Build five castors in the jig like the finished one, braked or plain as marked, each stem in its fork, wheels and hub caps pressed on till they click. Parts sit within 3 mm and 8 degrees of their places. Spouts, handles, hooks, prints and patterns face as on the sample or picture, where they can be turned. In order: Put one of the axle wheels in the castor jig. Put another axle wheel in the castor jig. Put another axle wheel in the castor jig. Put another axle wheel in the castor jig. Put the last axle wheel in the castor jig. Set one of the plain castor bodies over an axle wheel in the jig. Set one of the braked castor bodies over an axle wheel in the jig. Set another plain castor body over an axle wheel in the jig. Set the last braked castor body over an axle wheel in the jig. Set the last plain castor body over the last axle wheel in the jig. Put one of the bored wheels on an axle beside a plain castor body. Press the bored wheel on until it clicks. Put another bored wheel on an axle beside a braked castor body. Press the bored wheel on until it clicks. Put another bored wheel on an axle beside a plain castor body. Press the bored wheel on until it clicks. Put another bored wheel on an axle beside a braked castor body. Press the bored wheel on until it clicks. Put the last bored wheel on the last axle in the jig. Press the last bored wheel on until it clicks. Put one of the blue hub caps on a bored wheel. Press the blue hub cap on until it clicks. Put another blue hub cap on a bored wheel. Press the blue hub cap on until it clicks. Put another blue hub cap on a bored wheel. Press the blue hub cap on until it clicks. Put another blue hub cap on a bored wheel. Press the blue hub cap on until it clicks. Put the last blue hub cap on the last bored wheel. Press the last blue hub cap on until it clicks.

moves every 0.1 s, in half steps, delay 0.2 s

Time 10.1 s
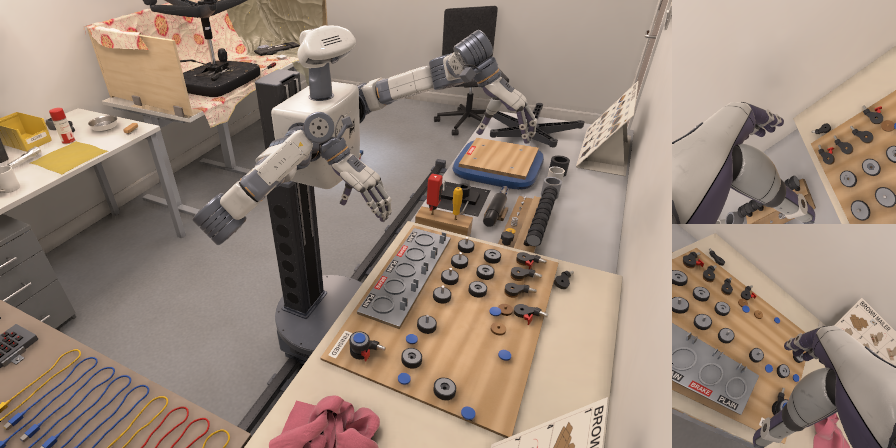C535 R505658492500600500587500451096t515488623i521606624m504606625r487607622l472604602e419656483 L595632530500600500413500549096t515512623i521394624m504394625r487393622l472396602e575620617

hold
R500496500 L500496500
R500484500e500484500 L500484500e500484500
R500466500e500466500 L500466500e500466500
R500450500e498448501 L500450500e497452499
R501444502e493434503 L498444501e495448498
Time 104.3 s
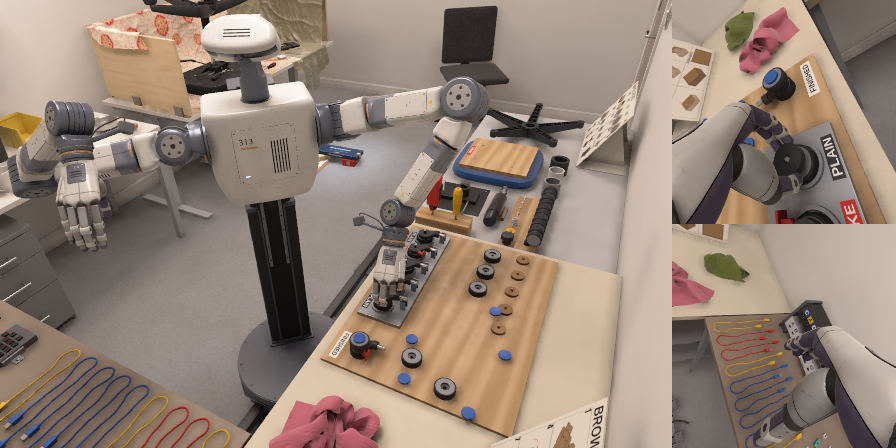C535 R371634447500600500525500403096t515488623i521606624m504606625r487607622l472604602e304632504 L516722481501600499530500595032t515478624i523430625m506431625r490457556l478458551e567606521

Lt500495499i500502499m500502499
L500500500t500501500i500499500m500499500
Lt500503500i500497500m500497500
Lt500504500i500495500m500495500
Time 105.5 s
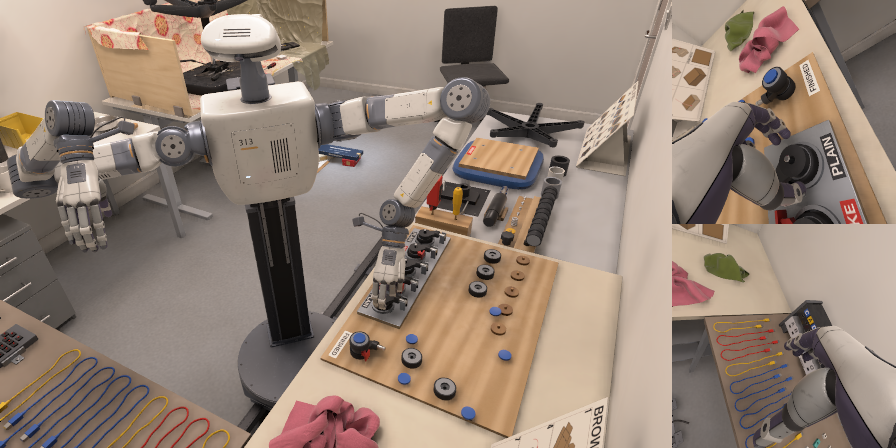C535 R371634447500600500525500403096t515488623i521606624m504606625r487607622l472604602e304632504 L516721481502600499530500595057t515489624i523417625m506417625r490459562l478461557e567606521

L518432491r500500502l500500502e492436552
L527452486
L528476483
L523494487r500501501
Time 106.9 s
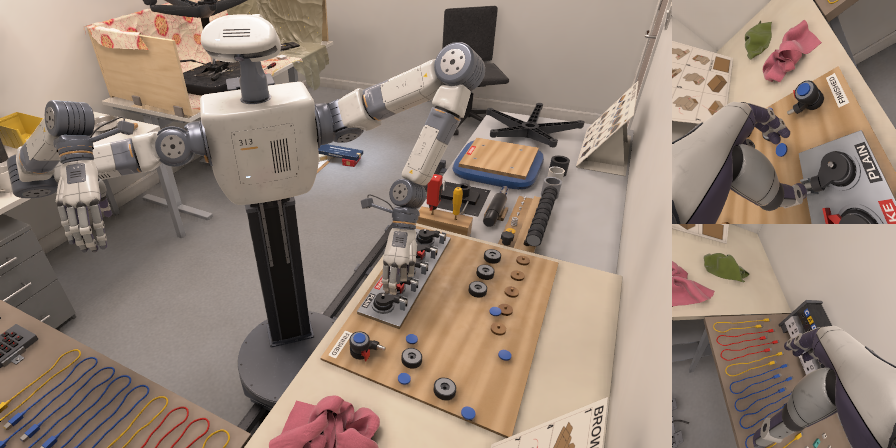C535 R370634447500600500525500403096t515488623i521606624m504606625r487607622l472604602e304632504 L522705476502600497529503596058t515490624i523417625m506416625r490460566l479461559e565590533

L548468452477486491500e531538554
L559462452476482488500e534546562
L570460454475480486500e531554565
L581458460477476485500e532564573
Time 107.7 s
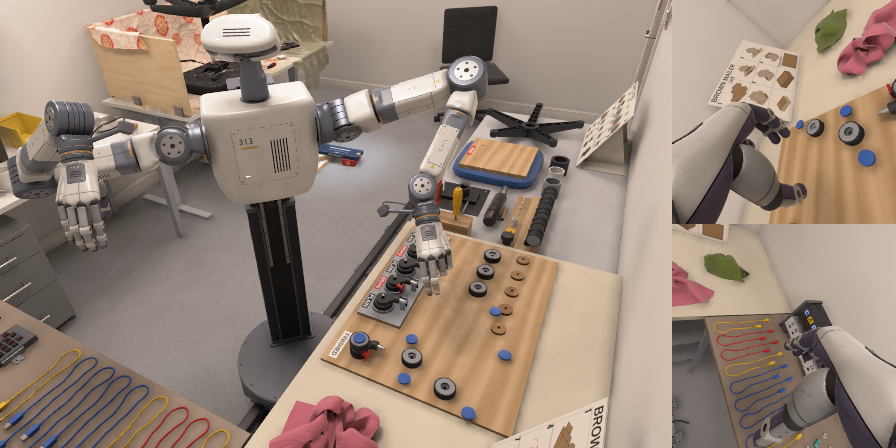C535 R370634447500600500525500403096t515488623i521606624m504606625r487607622l472604602e305633503 L545692460520594472510526596058t515490624i523417625m506416625r490460566l479461559e576607555

L608484525501468491500
L600496537507472495500e494608573
L589506547511474500500e485604566
L578520558515478507500e476604561
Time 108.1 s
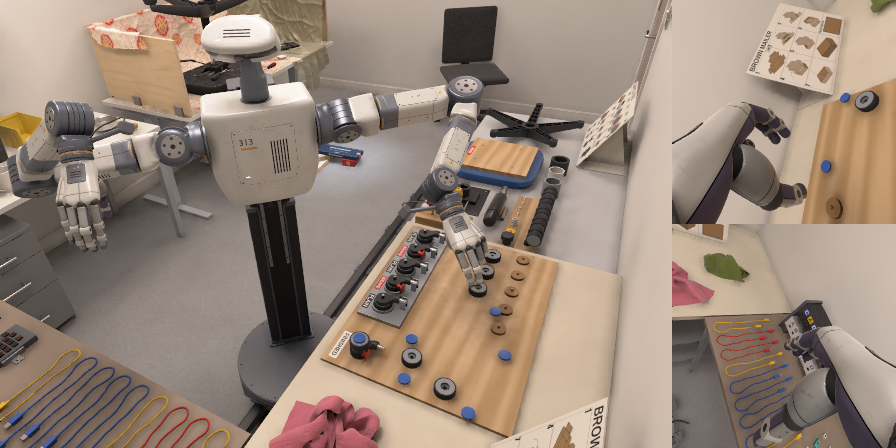C535 R370634447500600500525500403096t515488623i521606624m504606625r487607622l472604602e304632504 L567687461532591475491529595058t515490624i523417625m506416625r490460566l479461559e578626571

L565530563517484511500e468604557
L551538566518488514500e462604547
L536542566517494517500e456600541
L522544562514498520500e453596533
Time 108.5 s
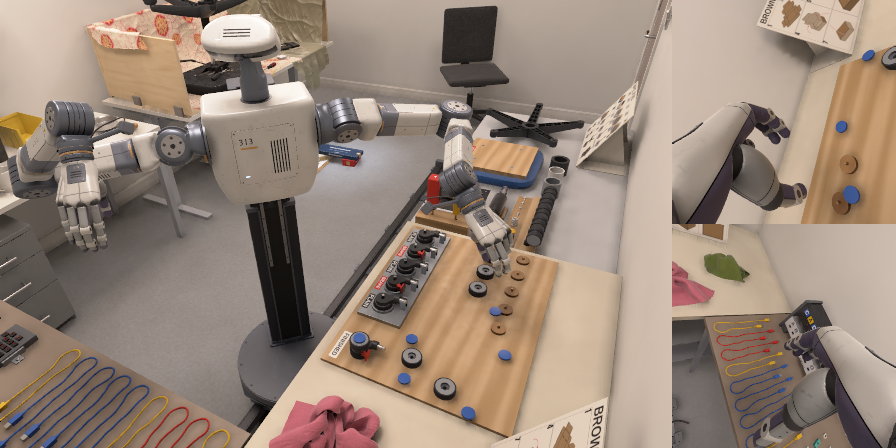C535 R371634447500600500525500403096t515488623i521606624m504606625r487607622l472604602e304632503 L582690472531594488476520595058t515490624i523417625m506416625r490460566l479461559e574647583

L511546556512504521500e450588526
L500544551510506522500e451578519
L493540543506508521500e454568513
L490536536503510518500e457558510
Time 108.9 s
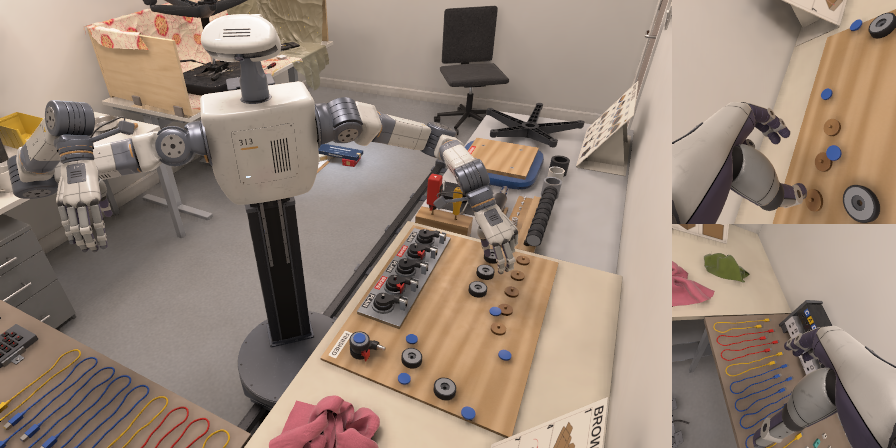C535 R371634447500600500525500403096t515488623i521606624m504606625r487607622l472604602e304632503 L587698484519598498472507596058t515490624i523417625m506416625r490460566l479461559e565666590

L488530530502510516500e462550506
L488524524501508515500e468538501
L489520517500506511500e477530500
L493512509500504506500e485518499
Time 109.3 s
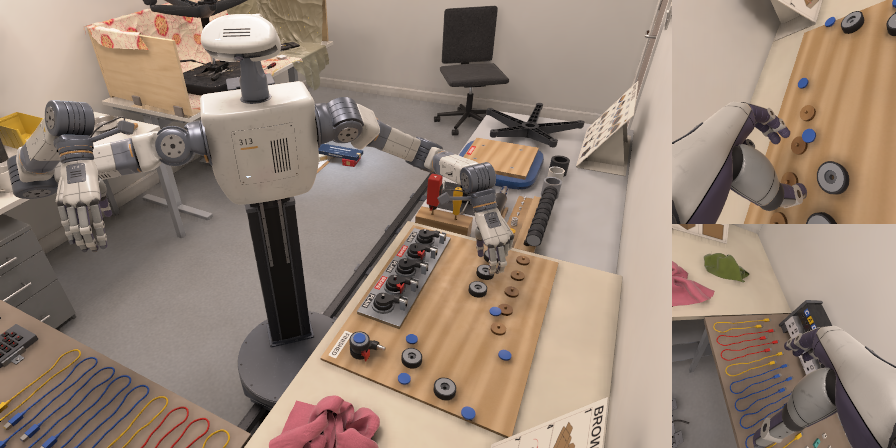C535 R371634447500600500525500403096t515488623i521606624m504606625r487607622l472604602e304632503 L585706492506600500478501597058t515490624i523417625m506416625r490460566l479461559e556678592

L496506506
hold
hold
hold
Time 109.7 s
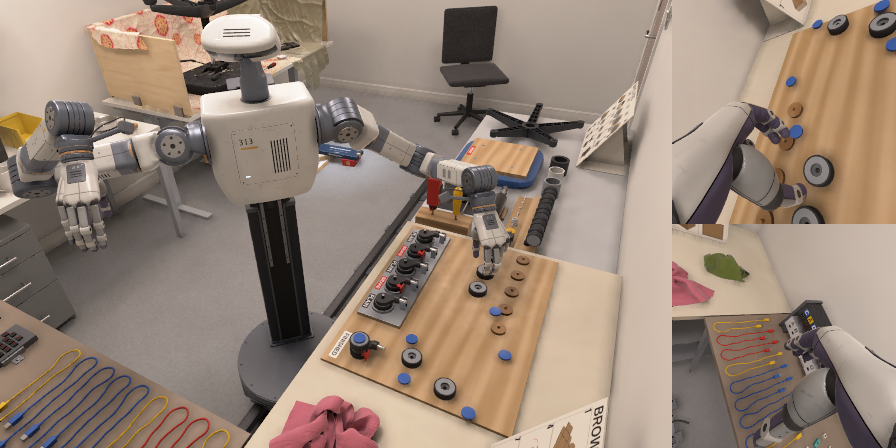C535 R371634447500600500525500403096t515488623i521606624m504606625r487607622l472604602e304632503 L583708495500600500481500598058t515490624i523417625m506416625r490460566l479461559e552682592

L500514500500506500500
L500528500500512500500
L500548500500520500500
L500556500500524500500
L502550499500520500500
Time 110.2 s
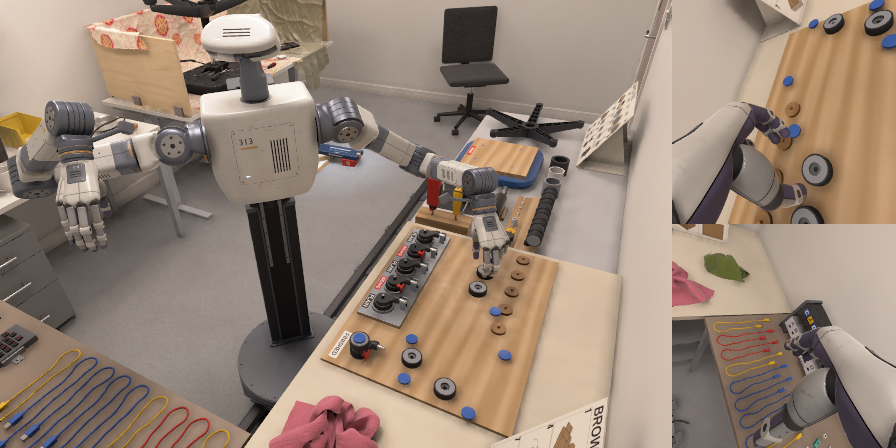C535 R370634447500600500525500403096t515488623i521606624m504606625r487607622l472604602e304632503 L583711495500600500484500599058t515490624i523417625m506416625r490460566l479461559e552682592

L502532499498514501500
L500516500
hold
hold
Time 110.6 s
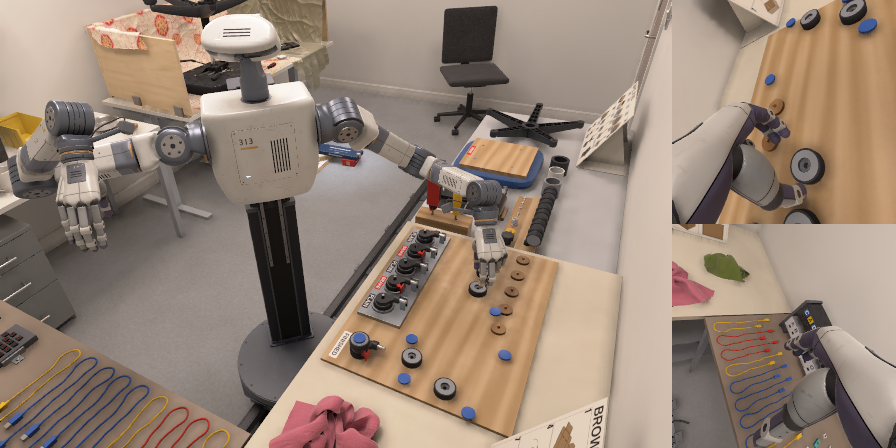C535 R371634447500600500525500403096t515488623i521606624m504606625r487607622l472604602e304632503 L583720495500600500497500600058t515490624i523417625m506416625r490460566l479461559e552683592

hold
L500510500
L500524500
L500538500502500499500
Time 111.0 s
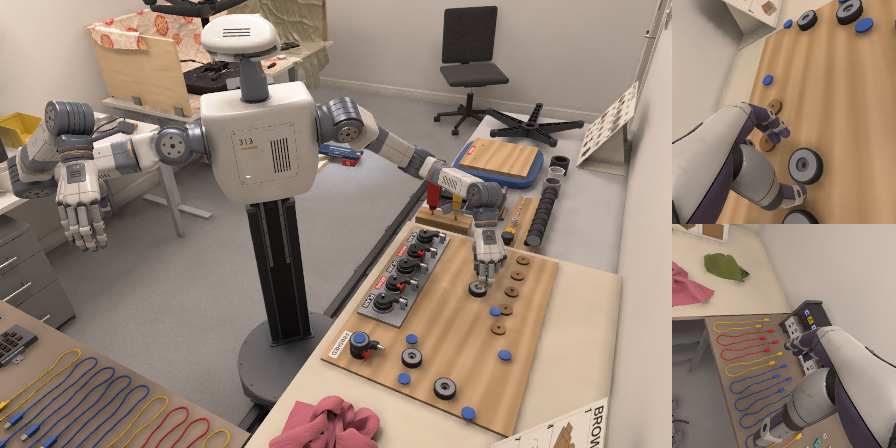C535 R370634447500600500525500403096t515488623i521606624m504606625r487607622l472604602e304632503 L583721495500600499498501600058t515490624i523417625m506416625r490460566l479461559e551684592

L500544500
L500538500
L501530502t500494500i500505500m500506500
L500516500t500490500m500510500
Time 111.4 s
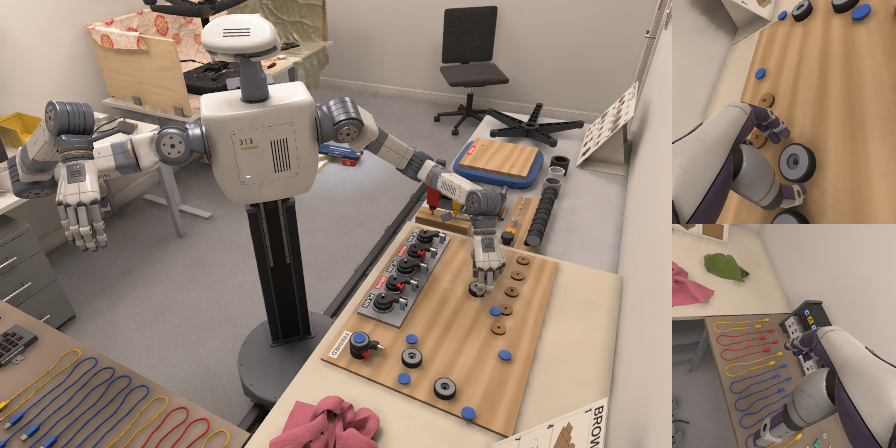C535 R371634447500600500525500403096t515488623i521606624m504606625r487607622l472604602e304632503 L583728495500600500498500600058t515490624i523417625m506416625r490460566l479461559e550685592

L500510500t500495500i500505500m500505500
Lt500496500i500505500m500505500
Lt500502500i500505500m501500500
Lt501500500i501500500m500501500
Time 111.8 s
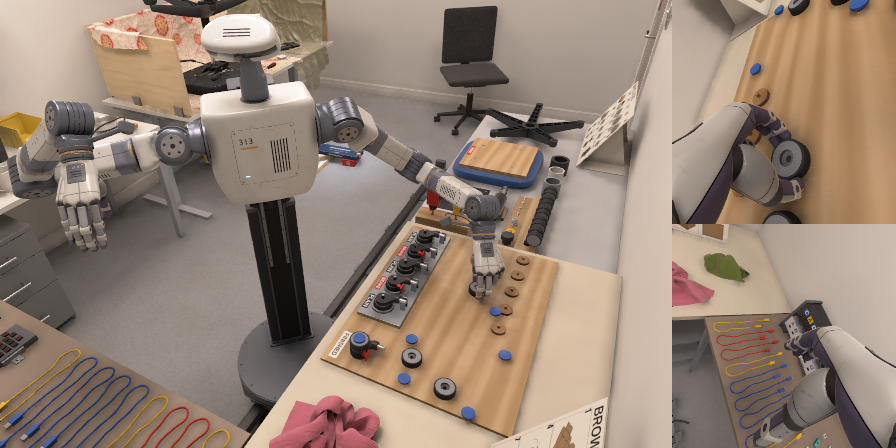C535 R370634447500600500525500403096t515488623i521606624m504606625r487607622l472604602e304632503 L583731495500600500498500600046t515484625i523422625m506423625r490460566l479461559e549686592

Lt501486497i500504499m500506498r500499498l500500499
Lt502471493i499510498m500513496r500500497l501500497
L500490500t503464489i498516496m500517494r500500497
L500472500500502500500t502468491r500500497l501499497
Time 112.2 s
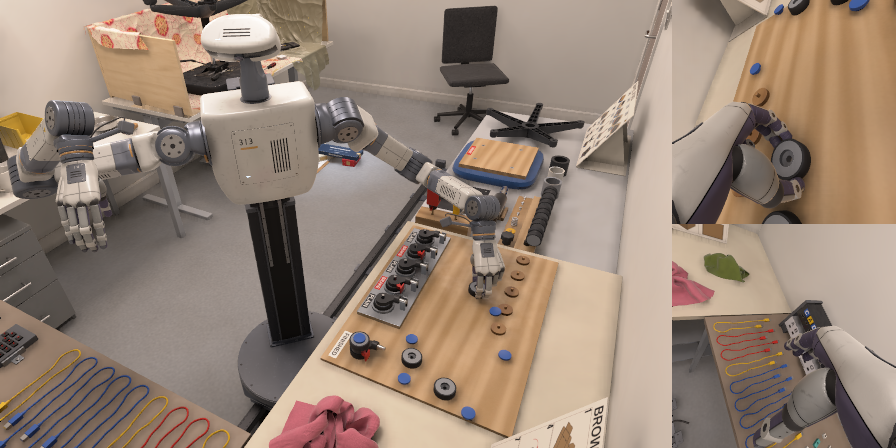C535 R371634447500600500525500403096t515488623i521606624m504606625r487607622l472604602e304632503 L583731495500600500498500600043t515482624i524424625m506424625r490460565l479461559e549686592

L499446503500504500500i498518497m499518495r500500497l501499497
L495424510500504500500t502471492i498516498m499516496r500500497
L484424532500506500500t502473493i499513498m500514496r500500497l500500498
L467448566500508500500t502478495i499511498m500511497r500500497l500500498
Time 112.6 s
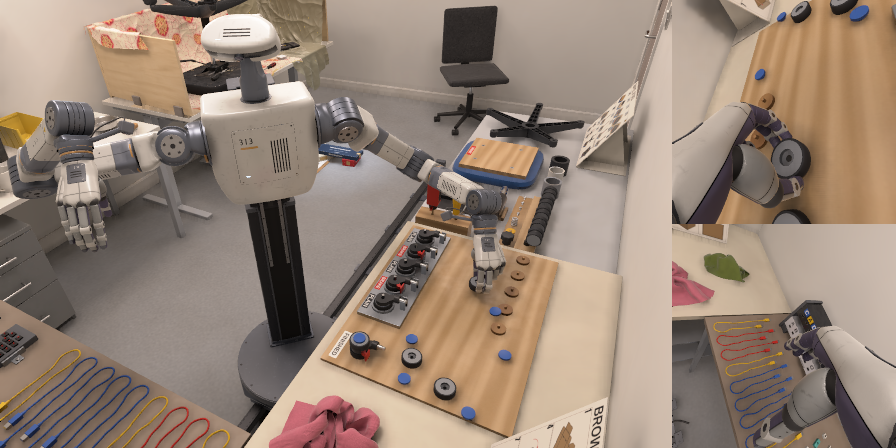C535 R371634447500600500525500403096t515488623i521606624m504606625r487607622l472604602e304632503 L583724495500600500500500600041t515481624i524425625m506426625r490460561l479460555e550685592

L453478595501508502500t501482497i499508499m500509498l500500498
L446492611500508500500t501486498i499507499m500507498r500499498l500499498
L444498616500508500500t500488498i499506499m500506498
L445500613500510500500t500489498i499505499
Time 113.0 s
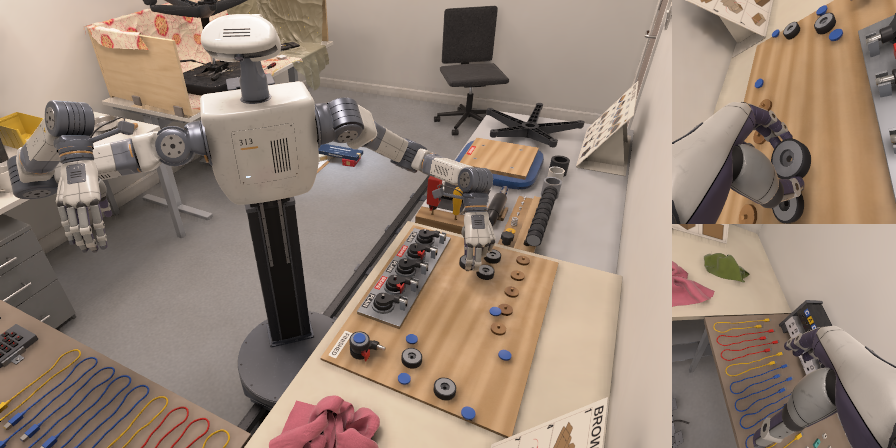C535 R371634447500600500525500403096t515488623i521606624m504606625r487607622l472604602e305632503 L576715508500600500504500600042t515482624i524425626m506425625r491460558l479460552e546682602

L446502611501510502500t500488498r499499499l500499499
L446502611501508502500t501484497i499507499m500508498e387500558
L447502608501508502500t501479496i499510499m500510498r499499499e379514538
L449502603501508502500t501477495i499511498m500511497r500498499e379526519
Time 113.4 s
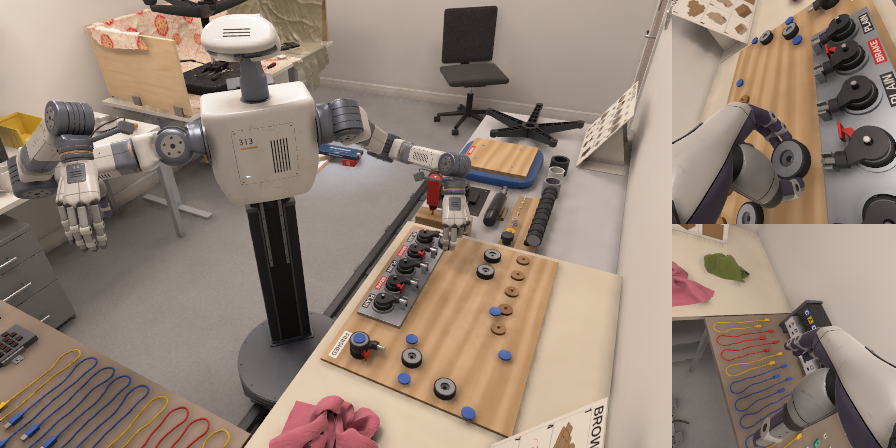C535 R371634447500600500525500403096t515488623i521606624m504606625r487607622l472604602e305632503 L565715530500600500511500599043t515483624i523424625m506425625r490459557l478459551e527681618

L459502582e406514512
L471502558502504499500t501479496e438500511
L486502531502504499500i499510498m500510497
L494500513t501480496
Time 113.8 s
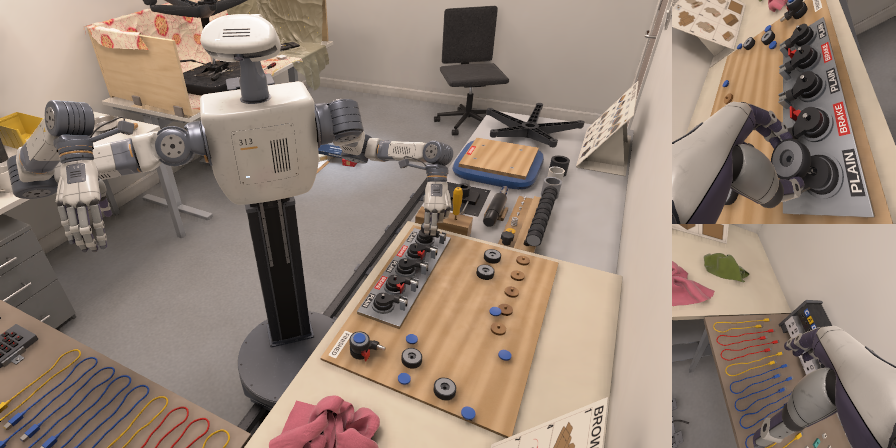C535 R370634447500600500525500403096t515488623i521606624m504606625r487607622l472604602e304632503 L556715549500600499515501599042t515482624i523425625m506426625r490457556l478458551e504684624

Lt501481496i499509498
L500500500501500502500m500509498
Lt501482497
L500502500t501481497
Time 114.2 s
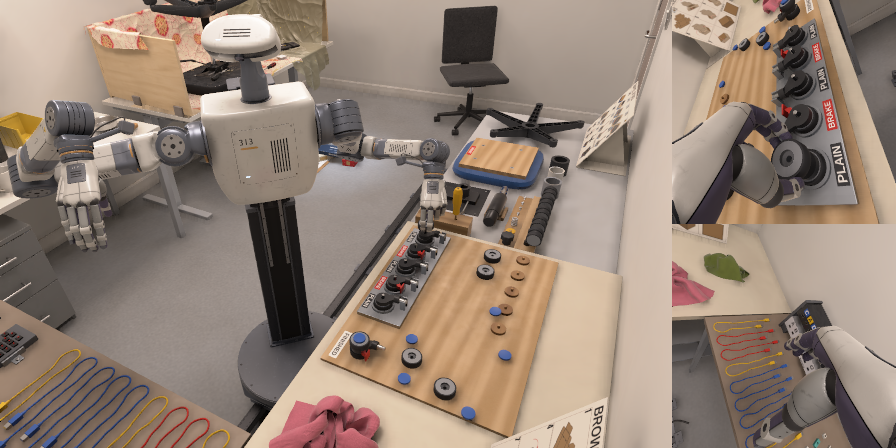C535 R371634447500600500525500403096t515488623i521606624m504606625r487607622l472604602e304632504 L555715552500600500516500599042t515482624i523425625m506426625r490457556l478458551e500683625

L500510500501500502500t501481496
L501518502i499509499
L501524502501500502500
L501524502
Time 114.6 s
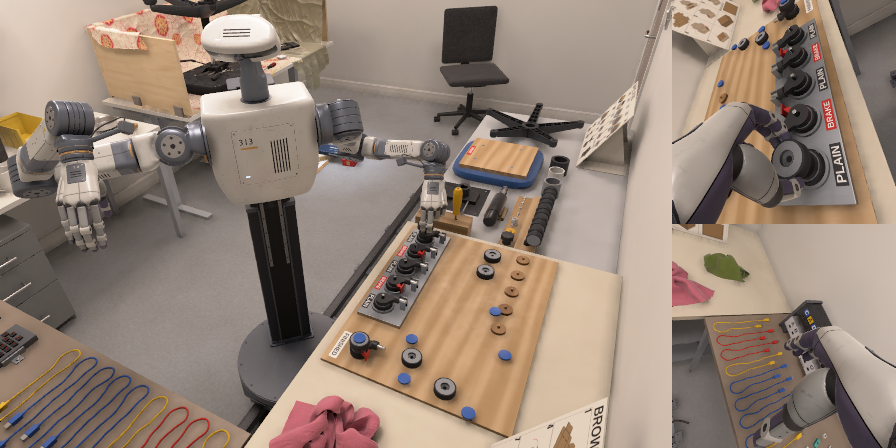C535 R370634447500600500525500403096t515488623i521606624m504606625r487607622l472604602e304632504 L555716552499600500516500599042t515482624i524425625m506426625r490457556l478458551e501683625

L500518500
Lt500487498i499507499m500507498
Lt500495500i500502500m500502500
L500500500t500501500i500499500m500499500
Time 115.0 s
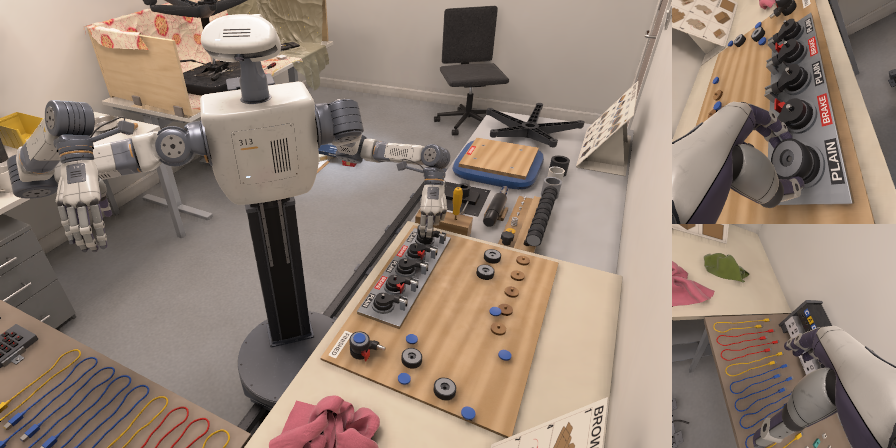C535 R371634447500600500525500403096t515488623i521606624m504606625r487607622l472604602e304632504 L555720552499600500516500599042t515482624i524424625m506425626r490457556l478458551e500684624

Lt500503500i500497500m500497500
Lt500504500i500495500m500495500
Lt500505500i500494500m500493500r500502504l500501504
Lt500503500i500497500m500495500l500501503
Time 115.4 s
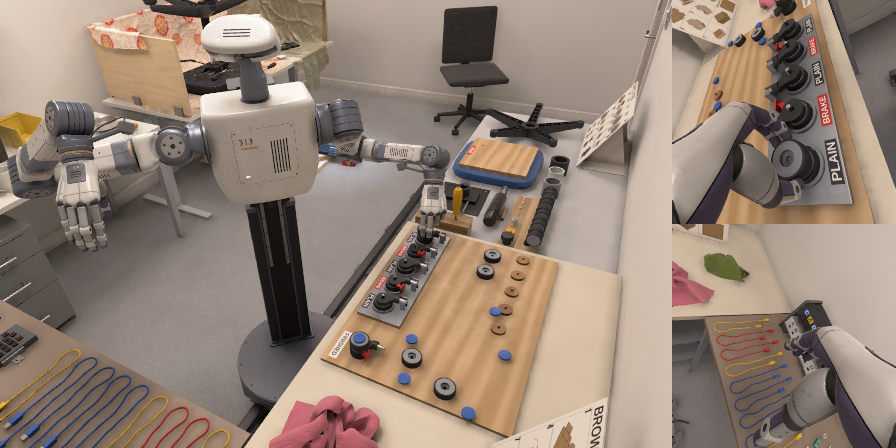C535 R371634447500600500525500403096t515488623i521606624m504606625r487607622l472604602e304632503 L555720552499600500516500599047t515485624i524422626m506423626r490457556l478458551e500684624

Lm500498500r500502507l501502506
L500490500r500500504l500500503
L500474500499500498500r500500504l500500503
L500468500l500500502
